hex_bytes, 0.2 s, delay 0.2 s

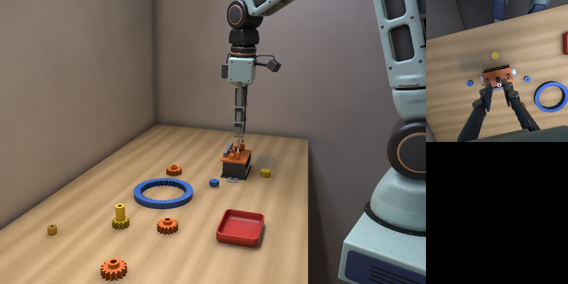R 80 272 970, 1 100 1, -19 1 -98, 27. Base. Camera 397, 1 31 95, 100 -3 0

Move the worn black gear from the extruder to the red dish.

800800800800800800CD4800800800
